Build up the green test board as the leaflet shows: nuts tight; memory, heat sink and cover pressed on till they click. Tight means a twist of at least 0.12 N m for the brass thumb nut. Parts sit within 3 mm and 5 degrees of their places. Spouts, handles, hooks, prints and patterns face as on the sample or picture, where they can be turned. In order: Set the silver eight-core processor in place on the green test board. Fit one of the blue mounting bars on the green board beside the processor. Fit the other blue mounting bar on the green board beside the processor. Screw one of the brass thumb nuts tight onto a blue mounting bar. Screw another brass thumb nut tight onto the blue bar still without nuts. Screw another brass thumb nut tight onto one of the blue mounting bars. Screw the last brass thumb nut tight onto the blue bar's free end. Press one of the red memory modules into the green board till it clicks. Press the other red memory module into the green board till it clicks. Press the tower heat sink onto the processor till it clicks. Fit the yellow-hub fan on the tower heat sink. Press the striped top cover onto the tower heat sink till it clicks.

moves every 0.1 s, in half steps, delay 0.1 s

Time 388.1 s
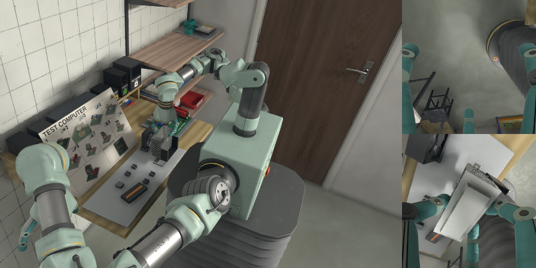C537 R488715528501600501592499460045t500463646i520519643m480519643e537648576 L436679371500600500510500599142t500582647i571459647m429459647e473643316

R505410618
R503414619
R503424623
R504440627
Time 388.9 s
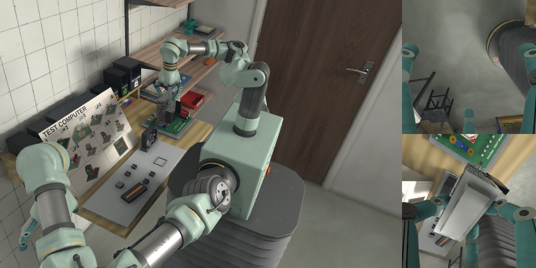C537 R488695568501600500591499460045t500463646i520519643m480519643e558639579 L436679371500600500510500599142t500582647i571459647m429459647e473643316

R505560624
R506566616
R504562588
R503554559
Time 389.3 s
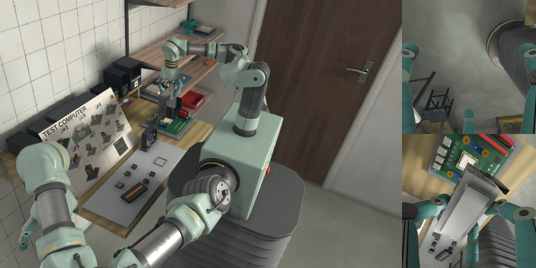C537 R489706592501600500591499459045t500463646i520519643m480519643e558645581 L436679371500600500510500599142t500582647i571459647m429459647e473643316

R502534527
hold
hold
hold
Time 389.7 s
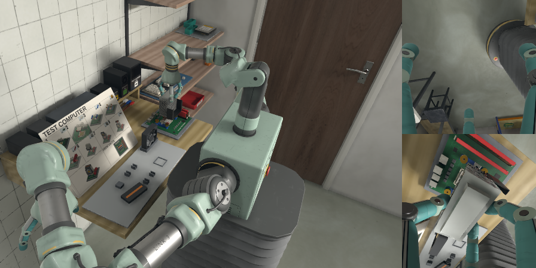C537 R489712597501600501591500459045t500463646i520519643m480519643e557647581 L436679371500600500510500599142t500582647i571459647m429459647e473643316

hold
hold
hold
R500494496
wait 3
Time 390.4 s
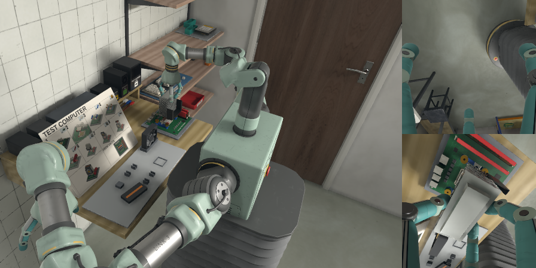C537 R489712597501600501591500459045t500463646i520519643m480519643e557647581 L436679371500600500510500599142t500582647i571459647m429459647e473643316

hold
R502496499
R502502499501500502500
R503506501500500504500
R502508499
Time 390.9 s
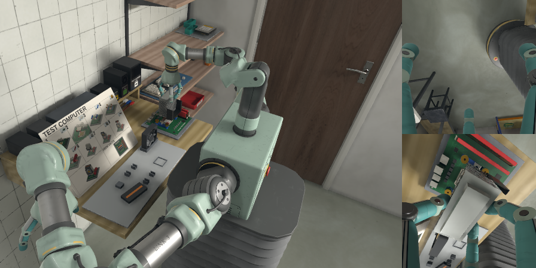C537 R489713597500600501591500459045t500463646i520519643m480519643e558648581 L436679371500600500510500599142t500582647i571459647m429459647e473643316

R502508499
R502508499
R502508499
R502510499
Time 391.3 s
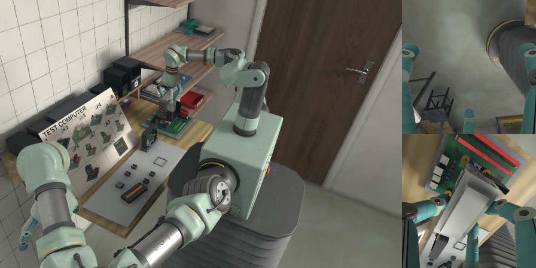C537 R489716597499600501591501459045t500463646i520519643m480519643e558649581 L436679371500600500510500599142t500582647i571459647m429459647e473643316

R502510499
R504510499
R504508499
R503508497
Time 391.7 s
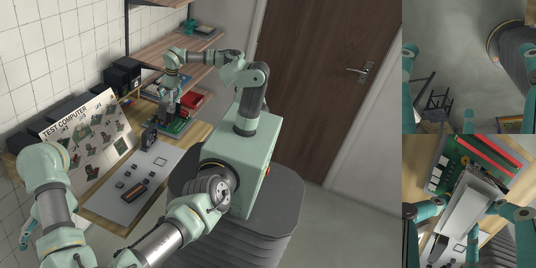C537 R489718597499600501591502459045t500463646i520519643m480519643e558650581 L436679371500600500510500599142t500582647i571459647m429459647e473643316

R504512499
R502518499500500500500
R502522499
R502524499
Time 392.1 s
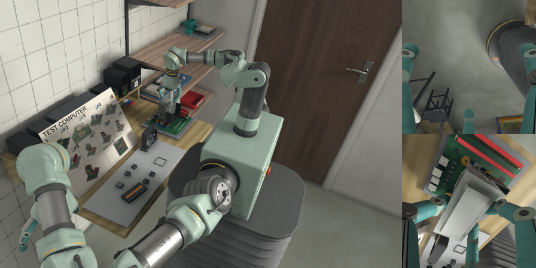C537 R489718597498600502591503459045t500463646i519519643m481519643e558651581 L437679371500600500510500599142t500582647i571459647m429459647e473643316

R504528499
R504532499
R504536499
R504540499
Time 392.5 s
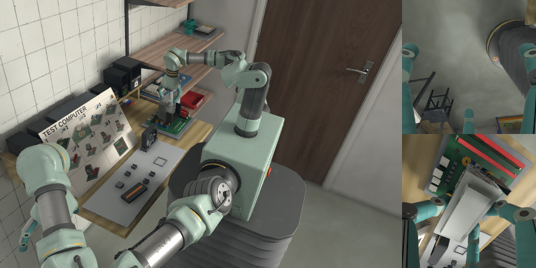C537 R488719597497600502591504458044t500464646i518520642m482520642e558651581 L437679370500600500510500599142t500582647i571459647m429459647e473643316

R501498504500500500500
hold
hold
R501500502
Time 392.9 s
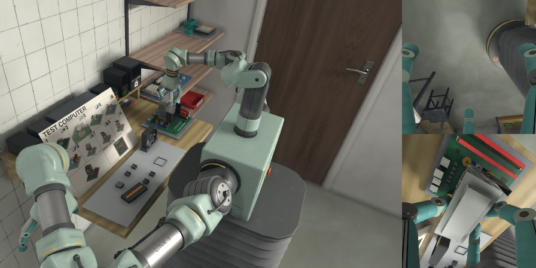C537 R488719598496600502591504458043t500465645i517521642m483521642e558651581 L436679371501600500510500599142t500582647i571459647m429459647e473643316

hold
hold
R502496499500500500500
hold
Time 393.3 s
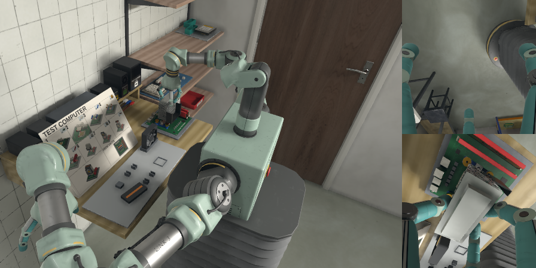C537 R488718598496600502591504458043t500465645i517520642m483521642e559651581 L436679371500600500510500599142t500582647i571459647m429459647e473643316

hold
hold
hold
R502494499
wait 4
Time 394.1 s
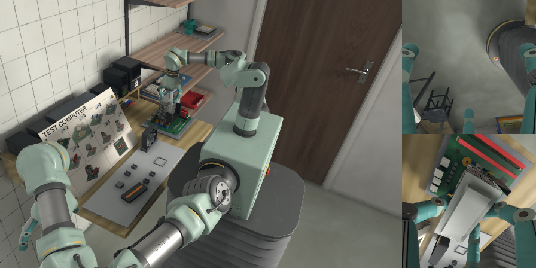C537 R488718598496600502591504458045t500463646i517521643m482521643e559651581 L436679371500600500510500599142t500582647i571459647m429459647e473643316

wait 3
R502498499t500526491i481485489m519482489
Rt500509498i494493497m507493497
Rt500499500i501500500m499500500
Rt500498500i502501500m499501500
R502498499t500497500i503501500m498501500
Rt500497500i503501500m497501500
Rt500493500i514504502m487503502
Rt500495500i517505503m482502503
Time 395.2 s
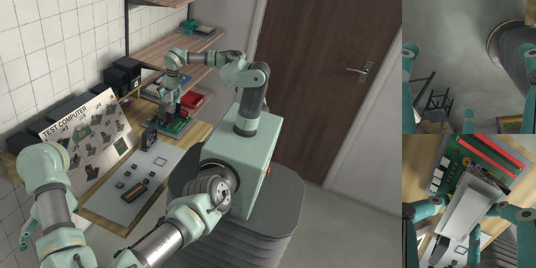C537 R488718598496600502591504458050t500460646i519523643m480523643e559651581 L436679371500600500510500599142t500582647i571459647m429459647e473643316

Rt500499500i515499503m484499503
Ri508497502m492498502
R502496499t500501501m498498501
R502484499
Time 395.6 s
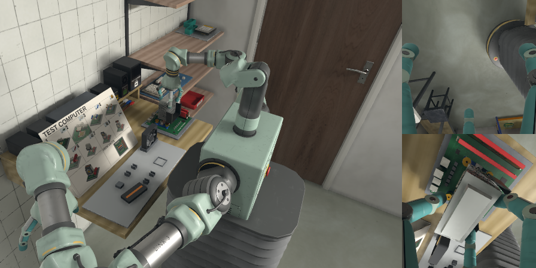C537 R488718598496600502591504458070t500457646i536523646m463523646e559651581 L436679371500600500510500599142t500582647i571459647m429459647e473643316

R501468502m499498500
R501456502
R500452500m499498500
R500462500i500498500m500497500
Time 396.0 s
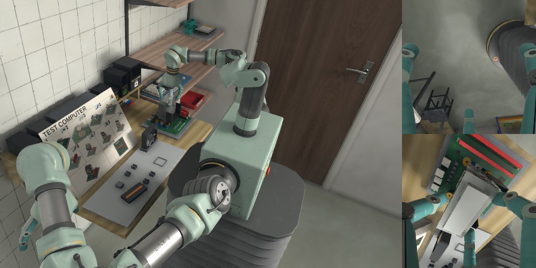C537 R488715598497600502591504458071t500457647i537523646m463523647e559650581 L436679371500600500510500599142t500582647i571459647m429459647e473643316

Ri500499500m500498500
R502490499m501500500
hold
hold
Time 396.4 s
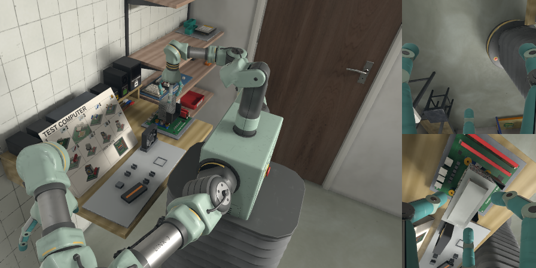C537 R488710598496600502591504458070t500457647i537522647m462521647e559648581 L436679371500600500510500599142t500582647i571459647m429459647e473643316

hold
R503484497500496500500t500492500i507504500m493504500
R501470491499488498500t500484500i515508500m486509500
R497470480501462497500t500477500i521512500m479512500
R493480464501436497500t500479500i519511500m481511500
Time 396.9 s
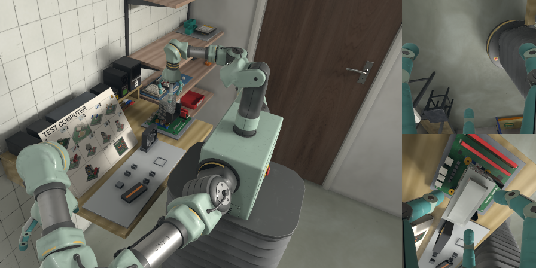C537 R488708597497600502592504461092t500445647i546527647m454527647e559646581 L436679371500600500510500599142t500582647i571459647m429459647e473643316

R489492449501408497500t500487499
R487496439501390497500
R487496432503378497500
R486496430503374497500
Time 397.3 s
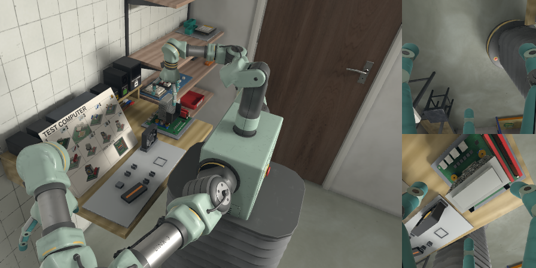C537 R486707590498600501599502511126t500429646i562536647m438535647e557645580 L436679371500600500510500599142t500582647i571459647m429459647e473643316

R486500430501372497500
R486506430501374497500
R487514432501374497500
R486522430501374497500e467490493
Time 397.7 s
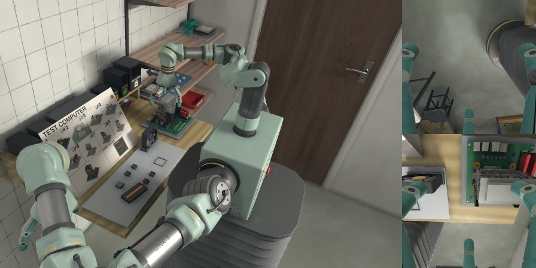C537 R483707578498600502567500574127t500429646i562536647m438536647e554643580 L436679371500600500510500599142t500582647i571459647m429459647e473643316

R485528433499372498500
R485532433499372498500
R487534432499372498500
R486538430499374498500
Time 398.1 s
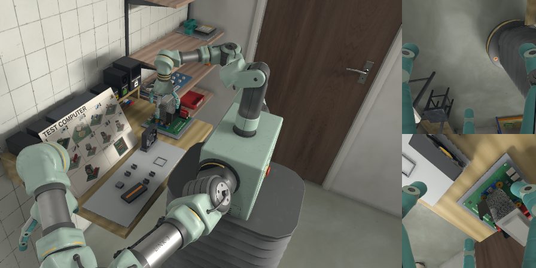C537 R481712567499600501502499600127t500429646i562536647m438536647e549642579 L436679371500600500510500599142t500582647i571459647m429459647e473643316

R486538430499374498500
R487538432499374498500
R488534436499382498500
R489532444499396498500
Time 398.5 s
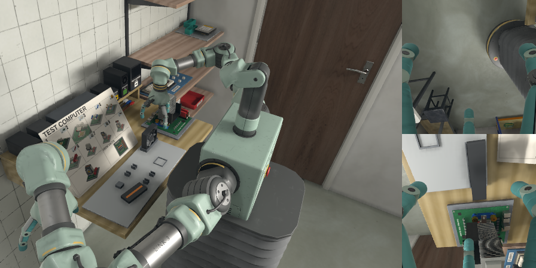C537 R478719556500600501436499577127t500429646i562536647m438536647e542643577 L436679371500600500510500599142t500582647i571459647m429459647e473643316

R492534458497422499500
R496534472497448499500
R499526487
R502514495
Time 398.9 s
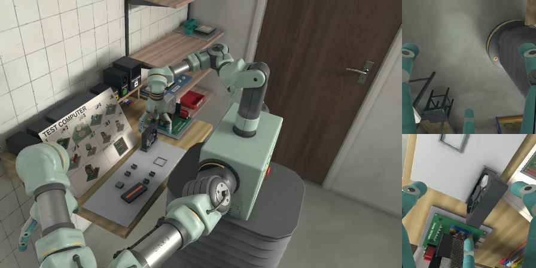C537 R476724550501600500410501545127t500429646i562536647m438536647e538644576 L436679371500600500510500599142t500582647i571459647m429459647e473643316

hold
hold
R502498499501500502500
hold
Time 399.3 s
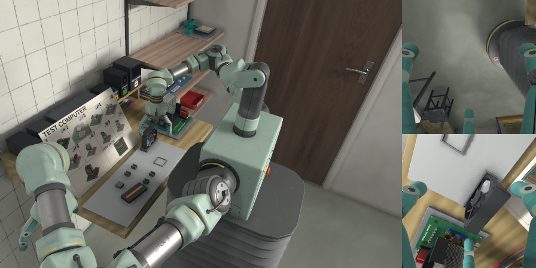C537 R476726549501600500409501540127t500429646i562536647m438536647e538645576 L436679371500600500510500599142t500582647i571459647m429459647e473643316

hold
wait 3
R501498504
hold
hold
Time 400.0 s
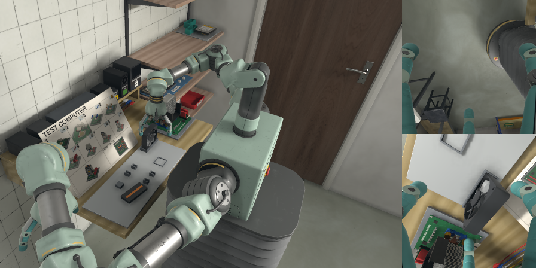C537 R476726549500600500408500540127t500429646i562536647m438536647e538645576 L436679371500600500510500599142t500582647i571459647m429459647e473643316

hold
hold
R504510499
R506522498
R506530498
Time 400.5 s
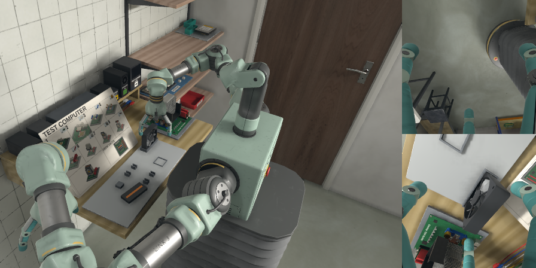C537 R476727549500600500408500540127t500429646i562536647m438536647e538646576 L436679371500600500510500599142t500582647i571459647m429459647e473643316

R506528498
R504518499
hold
hold
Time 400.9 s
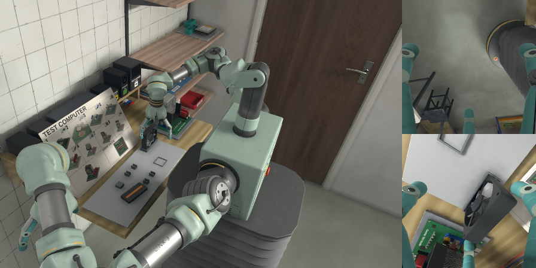C537 R477731549500600500408500540127t500429646i562536647m438536647e537648576 L436679371500600500510500599142t500582647i571459647m429459647e473643316

hold
hold
Ri487492501m513493501
Ri483490502m517491502
Ri484491501m516491501
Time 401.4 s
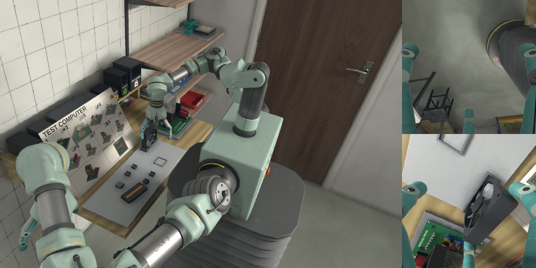C537 R477731549500600500408500540118t500429646i556532648m444532648e537648576 L436679371500600500510500599142t500582647i571459647m429459647e473643316

Ri480490500m517491500
Ri479492500m521491500
Ri479494500m521494500
Ri480496500m521496500
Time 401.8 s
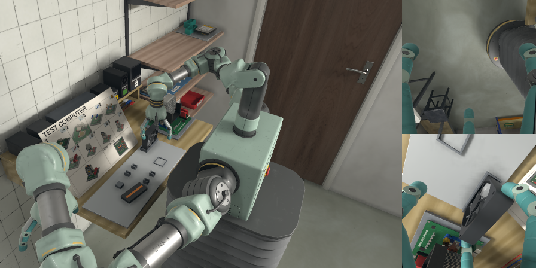C537 R477731549500600500408500540112t500429646i554526648m446526648e537648576 L436679371500600500510500599142t500582647i571459647m429459647e473643316

Rm520497500
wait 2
R503480501
R503460503500504500500
R506440515500526500500
R510430526500550500500
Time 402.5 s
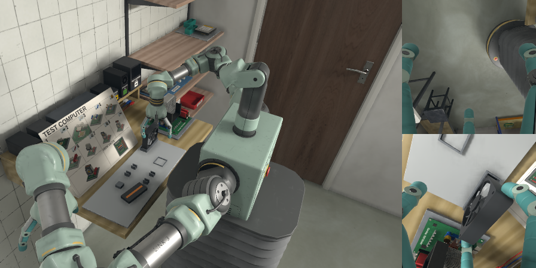C537 R477727549500600500410500543112t500429646i554526648m446526648e538646576 L436679371500600500510500599142t500582647i571459647m429459647e473643316

R514422542500578500500e536464505
R516414552501598502500
R519410559501610502500
R519408561500614500500
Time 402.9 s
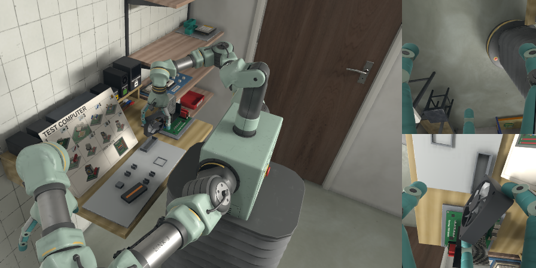C537 R479714557500600500441500581112t500429646i554526648m446526648e545640578 L436679371500600500510500599142t500582647i571459647m429459647e473643316

R519406561500616500500
R521406560500616500500
R521408560500616500500
R521412560501616502500
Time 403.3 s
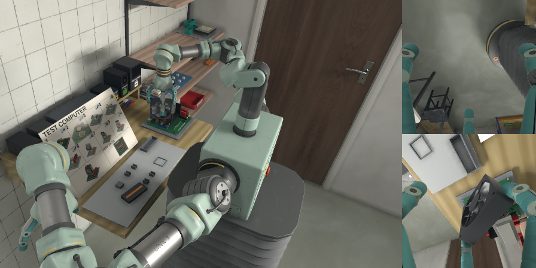C537 R482699567500600500503500600112t500429646i554526648m446526648e552636578 L436679371500600500510500599142t500582647i571459647m429459647e473643316

R519426561501616502500
R519440561501616502500
R522460562500618500500
R522474562500618500500
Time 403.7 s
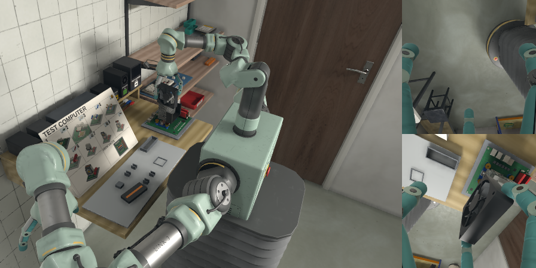C537 R485689577499600500564501577112t500429646i554526648m446526648e556634578 L436679371500600500510500599142t500582647i571459647m429459647e473643316

R521484560500616500500
R519490561500616500500
R519498561499616503500
R521504560499614503500
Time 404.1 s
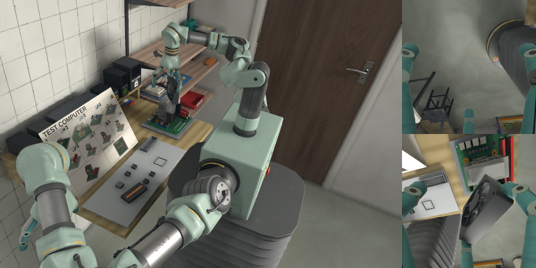C537 R488687588499600500598501521112t500429646i554526648m446526648e558636579 L436679371500600500510500599142t500582647i571459647m429459647e473643316

R519512555501606502500
R518518547500592500500
R513526534500568500500
R510530520500542500500
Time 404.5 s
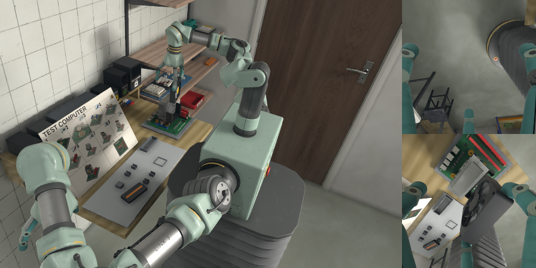C537 R490690596498600500595502468112t500429646i554526648m446526648e560639580 L436679371500600500510500599142t500582647i571459647m429459647e473643316

R504522509500522500500
hold
hold
R504498499
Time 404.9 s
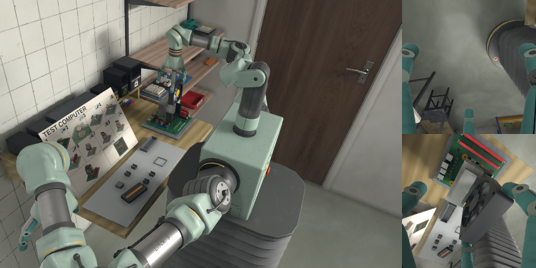C537 R491693597498600500591502459112t500429646i554526648m446526648e560641580 L436679371500600500510500599142t500582647i571459647m429459647e473643316

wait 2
R501510497
R500524496
R500536496501500502500
R503540497
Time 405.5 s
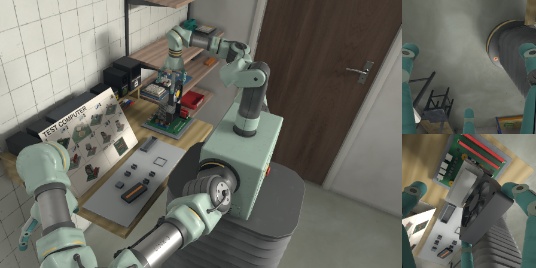C537 R490696597498600501591502459112t500429646i554526648m446526648e560642580 L436679371500600500510500599142t500582647i571459647m429459647e473643316

R502534499
R502528499
R500520500
R499516498
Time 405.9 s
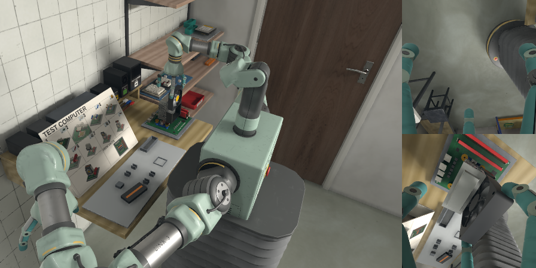C537 R490701597498600501591503459112t500429646i554526648m446526648e561645581 L436679371500600500510500599142t500582647i571459647m429459647e473643316

R499514498
R499514498
R502518499e496502500
R502522499
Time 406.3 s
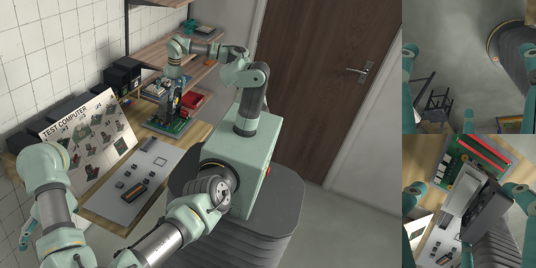C537 R490705597498600501591503459112t500429646i554526648m446526648e561646581 L436679371500600500510500599142t500582647i571459647m429459647e473643316

R502528499
R502532499
R504536499
R504538499
